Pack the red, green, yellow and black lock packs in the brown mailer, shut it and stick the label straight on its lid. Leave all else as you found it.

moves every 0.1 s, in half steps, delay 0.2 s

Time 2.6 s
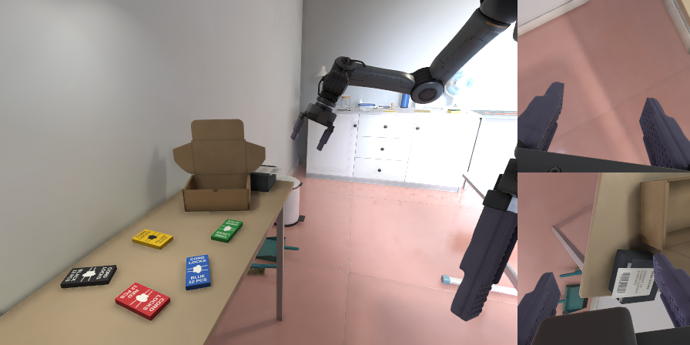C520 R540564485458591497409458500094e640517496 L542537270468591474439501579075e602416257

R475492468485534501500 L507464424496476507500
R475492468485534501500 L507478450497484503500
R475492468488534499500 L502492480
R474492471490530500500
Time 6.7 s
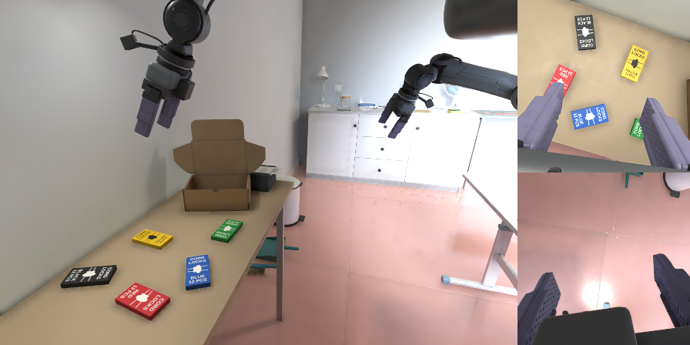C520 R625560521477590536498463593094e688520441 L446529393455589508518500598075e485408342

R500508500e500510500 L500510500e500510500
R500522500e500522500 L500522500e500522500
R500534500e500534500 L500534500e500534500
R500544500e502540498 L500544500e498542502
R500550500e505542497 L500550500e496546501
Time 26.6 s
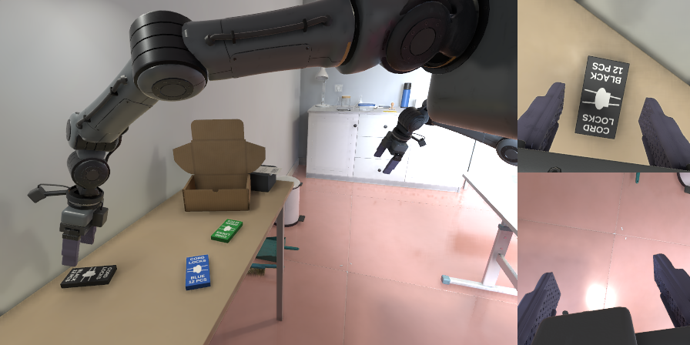C520 R625596521477590536498463593094e688556442 L394602386469595497489500599070e471499356

L500542500
L500536500500500500496
L502534500
L502532500
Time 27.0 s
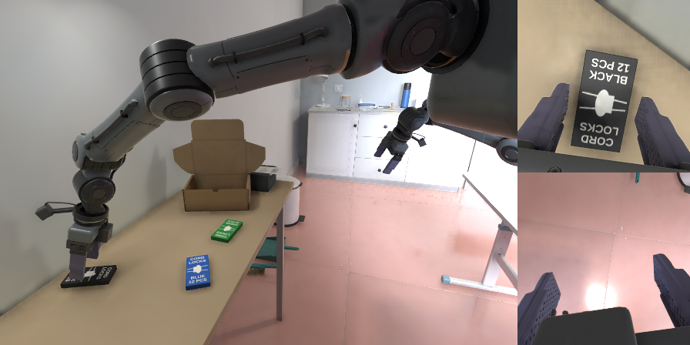C520 R625596521477590536498463593094e688556442 L394612386469595497490500599061e472507359

L500520500
hold
hold
L500498500500500500496
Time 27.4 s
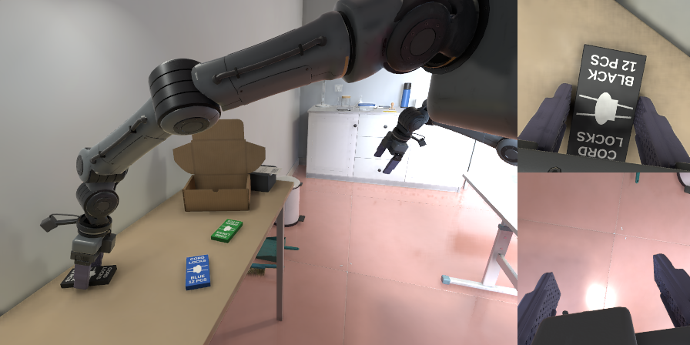C520 R625596521477590536498463593094e688556442 L395618386470595497490500599061e473511361

hold
hold
hold
hold
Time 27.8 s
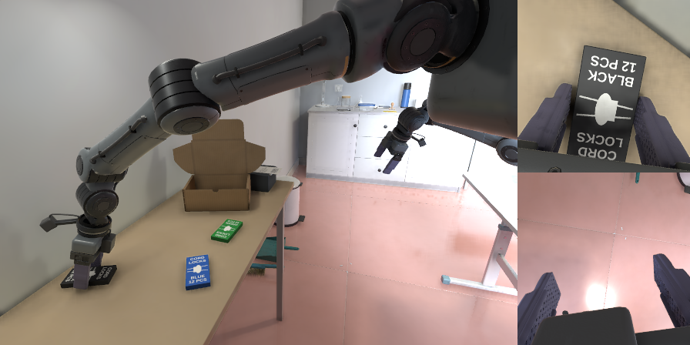C520 R625596521477590536498463593094e688556442 L395617386469595497490500599061e472511361

L500500500500500500496
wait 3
L500500502500500500496
hold
hold
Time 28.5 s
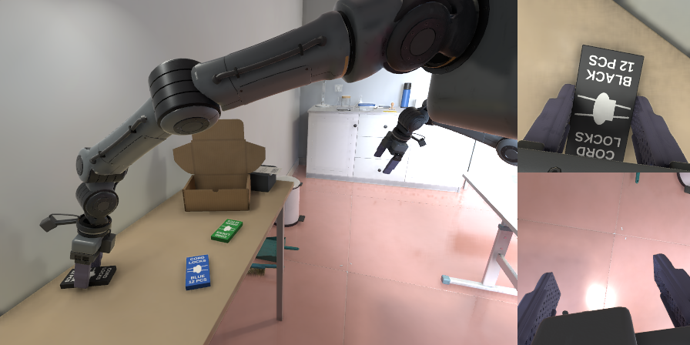C520 R625596521477590536498463593094e688556442 L395617386469595497490500599055e473511361

hold
L507480506500500498500
L517460516499502496500
L529454533499502496500
L543462553501502496500
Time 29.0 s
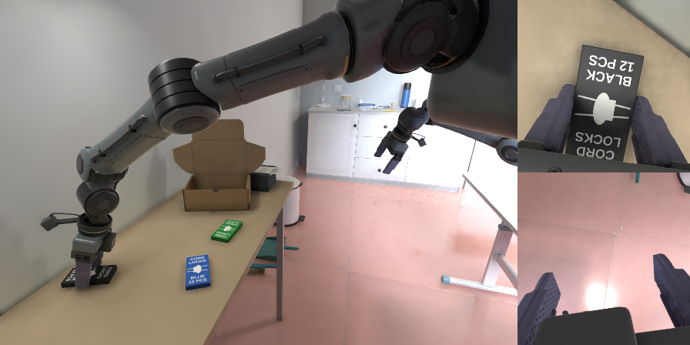C520 R625596521477590536498463593094e688556442 L396615388470595497490500600055e472507359

L557474566501504496500
L564482578503504497500
L561484584
L559484585502502498500
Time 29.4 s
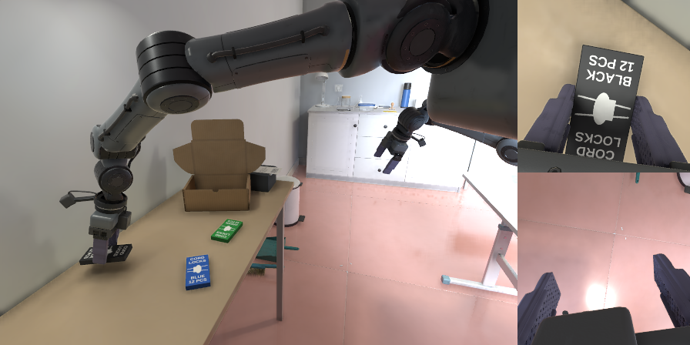C520 R625596521477590536498463593094e688556442 L406607400473596498493500600055e471501357

L554482588502504498500
L549478589
L545474590502502498500
L540472593502504498500
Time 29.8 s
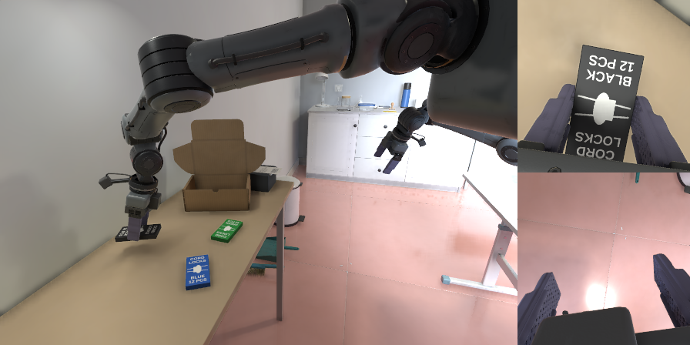C520 R625596521477590536498463593094e688556442 L419603419473596500495498600055e471504363

L538470593504504501500e504516552
L538468593504504501500
L539468591506504501500
L541470591506504501500
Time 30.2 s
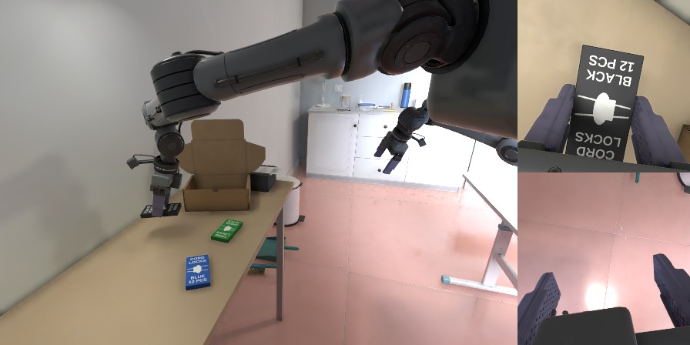C520 R625596521477590536498463593094e688556442 L428596440473596503497496600055e472508374

L543474592505504503500
L547478593505504503500
L551488590505504503500
L557498585503502503500
